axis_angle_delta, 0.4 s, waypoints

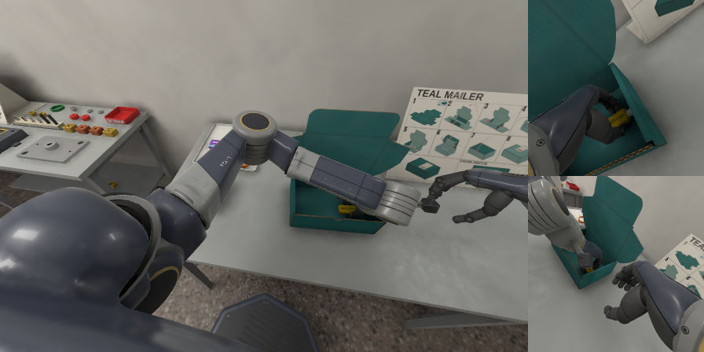R 494 -238 151, -15 23 -96, 61 78 9, 46, tips 15 16 124, 21 77 125, 4 77 125, -12 77 122, -28 80 109. L 490 -68 21, 0 0 -100, -93 -36 0, 26, tips 16 -26 124, 24 -68 126, 7 -67 126, -10 -42 56, -22 -42 51. Base. Head 27 49. Camera 103 34 523, 58 30 -76, 45 -89 0

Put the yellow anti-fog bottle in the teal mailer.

right position: 0.0 0.1 0.0; gripper: 4.6; thumb: 0.0 0.0 0.0; index: 0.0 0.0 0.0; middle: 0.0 0.0 0.0; little: 0.0 -0.1 0.0
left position: -0.1 0.0 0.0; rotation: 0.01 0.04 -1.00 0.4; gripper: 3.7; thumb: 0.0 0.7 0.0; index: 0.0 -0.7 0.0; middle: 0.0 -0.7 0.0; ring: 0.0 0.1 0.1; little: 0.0 0.0 0.0
base: 0.0 0.0 0.0
head: -0.1 0.0
